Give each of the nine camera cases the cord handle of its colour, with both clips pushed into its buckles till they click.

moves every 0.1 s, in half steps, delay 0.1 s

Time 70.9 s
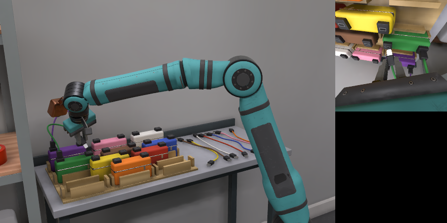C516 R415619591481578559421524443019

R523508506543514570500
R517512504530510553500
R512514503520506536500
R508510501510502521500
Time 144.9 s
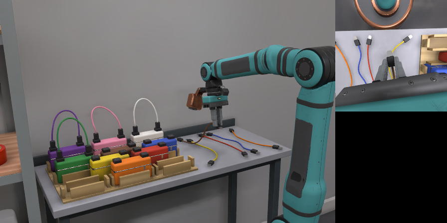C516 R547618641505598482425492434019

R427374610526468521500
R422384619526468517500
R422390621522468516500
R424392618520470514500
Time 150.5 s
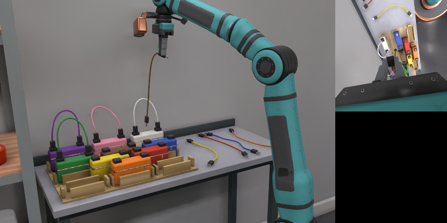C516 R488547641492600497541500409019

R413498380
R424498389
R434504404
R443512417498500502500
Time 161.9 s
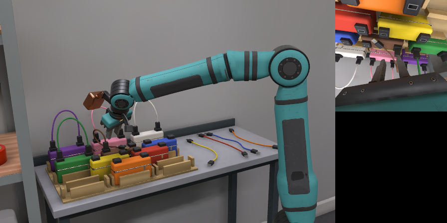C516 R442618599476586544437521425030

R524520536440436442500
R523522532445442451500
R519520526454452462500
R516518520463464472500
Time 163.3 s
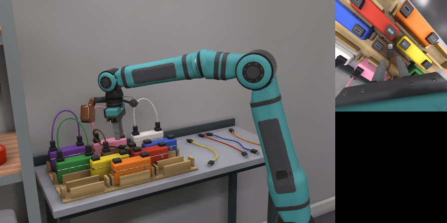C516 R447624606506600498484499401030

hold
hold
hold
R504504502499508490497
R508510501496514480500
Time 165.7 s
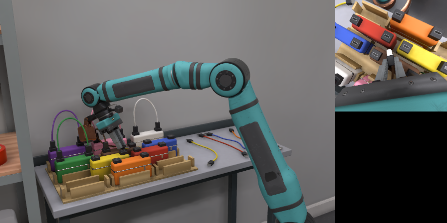C516 R449633606542589484464501407019

R504476502513504509500
R506464503526510517500
R511456507543516530500
R515446509559522542500
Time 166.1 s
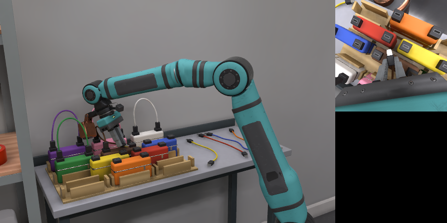C516 R450630606535593493460508409019

R519446512574530555500
R522448514583534568500
R524454516587536580500
R524464518585536588500
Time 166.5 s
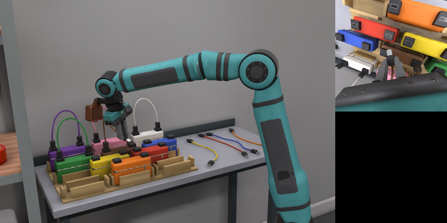C516 R453622609507595529439527425019

R524474516578532591500
R524486514569526587500
R521496512558520580500
R521506510550516571500
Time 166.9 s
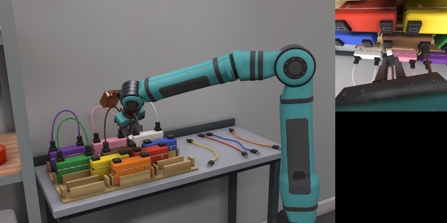C516 R456619612475572565417519448019

R517510506541512562500
R512514503529508547500
R508514501520504534500
hold
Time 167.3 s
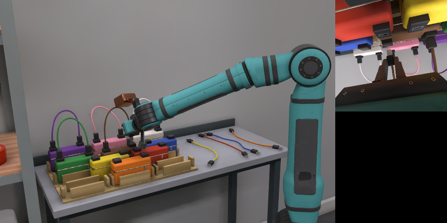C516 R458622613462549578411503455019

R504504500
hold
R504498500500500502500
hold
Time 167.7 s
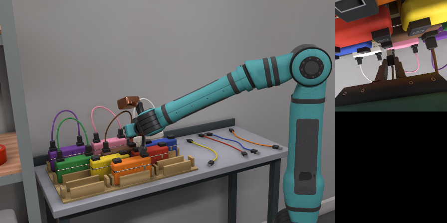C516 R458622613460546579411500455019

hold
hold
hold
R504502502
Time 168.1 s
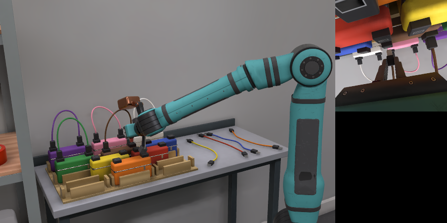C516 R458622613460546579411500455019

R504506502
R504514502
R502518500
R502520500
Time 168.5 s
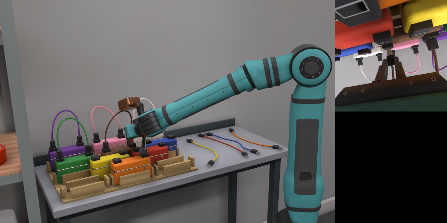C516 R459624613460546579411500455019

R502522500
R502526500
R502530500
R502526500
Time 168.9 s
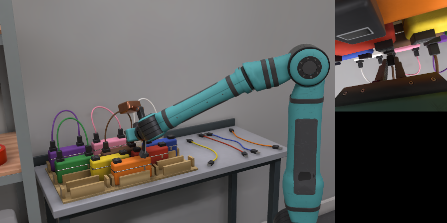C516 R459628613460545580411500455019

hold
R502508500
R502500500
R502498500
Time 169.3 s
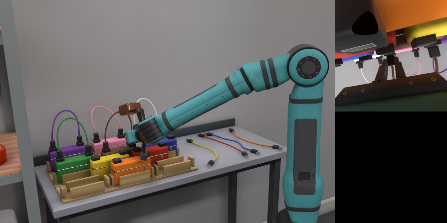C516 R459628613460544580411500455019

hold
hold
R502498500
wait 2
R502498500500500500511
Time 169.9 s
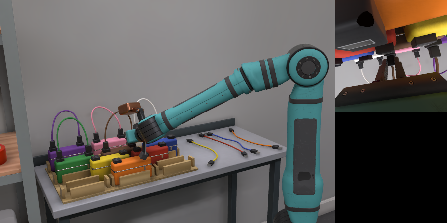C516 R459628613460545580411500455019

hold
hold
hold
R504494498
R507490491
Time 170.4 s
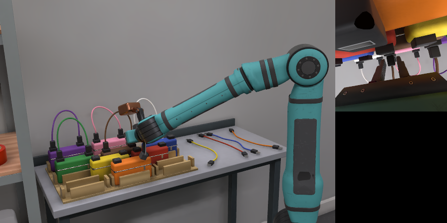C516 R459628613460545580411500455030

R514480482496502502500
R523468473492502503500
R539456470481504506500
R561450472467506507500
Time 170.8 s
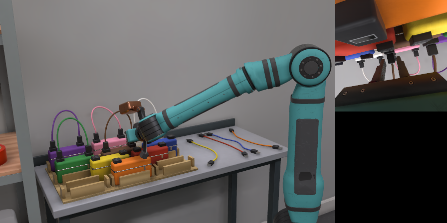C516 R460626610460547579410499456030

R584452479451510511500
R603458489437514514500
R614468498427518517500
R621482508421520516500
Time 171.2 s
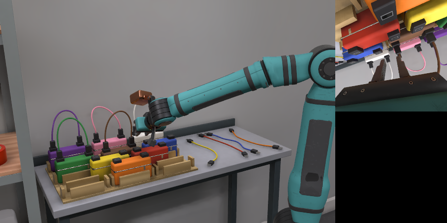C516 R473619608461564567408483464030

R624496515419522514500
R625508519419524512500
R623516520420528508500
R622520518422528504500
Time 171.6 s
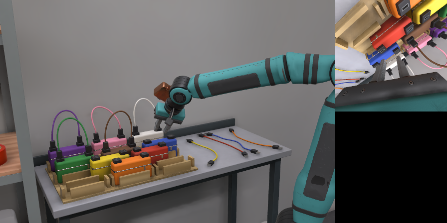C516 R493619611463584539407465487030

R622526518424530500500
R625532519423532496500
R629542521423534490500
R631552523422534486500
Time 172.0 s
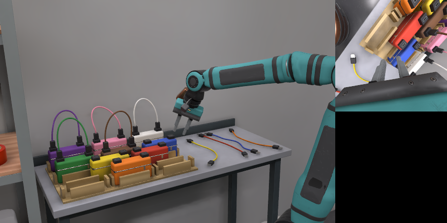C516 R512623614466594508408465517030

R629562523426534483500
R623572522434530483500
R610578519444526484500
R590576513456518484500
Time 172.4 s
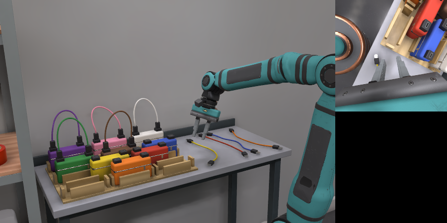C516 R531633618471593477411483543030

R569570509468512485500
R549556505479508488500
R534542503487506491500
R520524500
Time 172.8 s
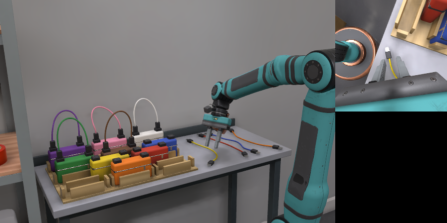C516 R542643620475589463414497551030

hold
R504504500498500498500
hold
hold
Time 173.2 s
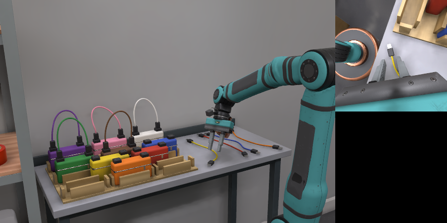C516 R543646620476589461415500552030

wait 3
R500498498
hold
R500498496
hold
hold
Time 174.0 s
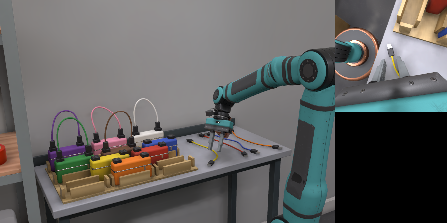C516 R543646620476589461415500552030

hold
R493512489502498500500
R486526477502496500500
R480544466502494500500
R480554464502494500500
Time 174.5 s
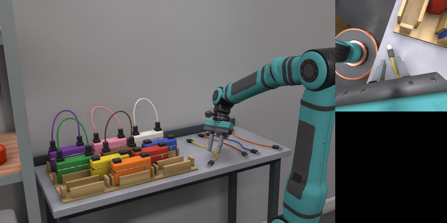C516 R542648618477589461414500551030

R485552471
R490540481500498500500
R495524490
hold
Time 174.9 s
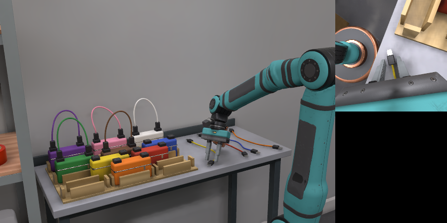C516 R540656614478589461413500549030

hold
hold
hold
R502498500500500500470
hold
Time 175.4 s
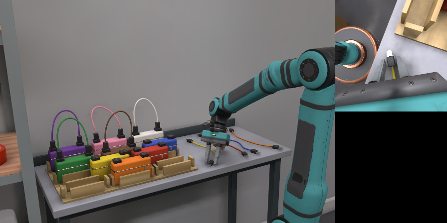C516 R539657614478589461413500549030

hold
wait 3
R500494498
R500486498
R500468502504494502500
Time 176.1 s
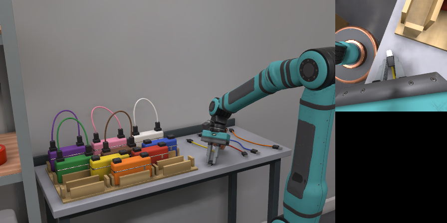C516 R539657614478589461413500549019

R499448510508484503500
R498420524517472506500
R496394537525456510500
R493372553533442511500
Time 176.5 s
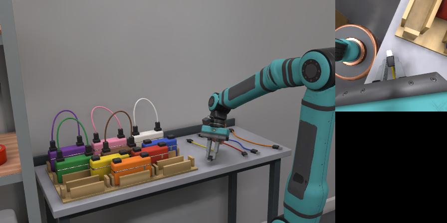C516 R539648616479591463409496541019

R489358571541428512500
R487352588543422512500
R484352602543418512500
R484356614541420510500
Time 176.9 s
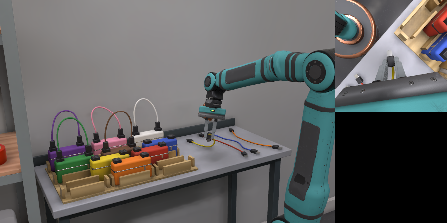C516 R537627627485596477401485502019

R483366624539422506500
R482376635536426502500
R480386643532426501500
R481392647530428499500
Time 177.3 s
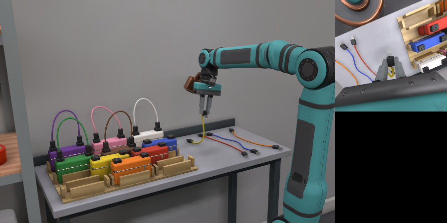C516 R534606647488599491410486459019

R481396647526428497500
R482394635522432498500
R484386618518434498500
R487384594514442499500
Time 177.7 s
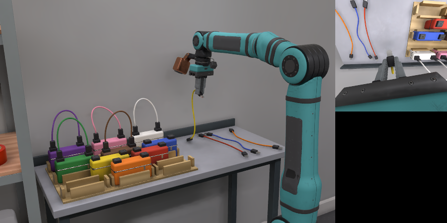C516 R531590669490600501432494427019

R491384567512450497500
R494396541508462497500
R498412520506472497500
R499434506
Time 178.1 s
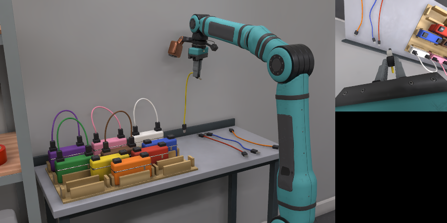C516 R530573680491600504454500411019

R500460502502490500500
R500480498500496500500
hold
hold
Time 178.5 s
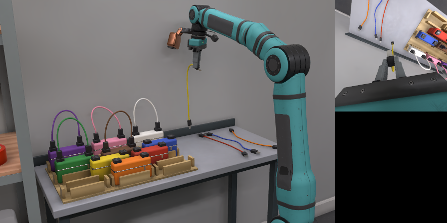C516 R530567680491600504459500409019

hold
hold
hold
hold
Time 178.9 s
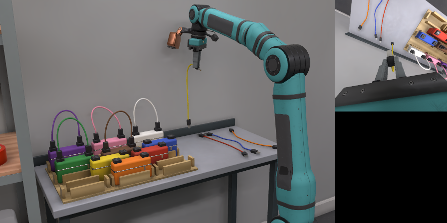C516 R530567680491600504459500409019

hold
hold
R502480498500498500500
R502458500500494500500
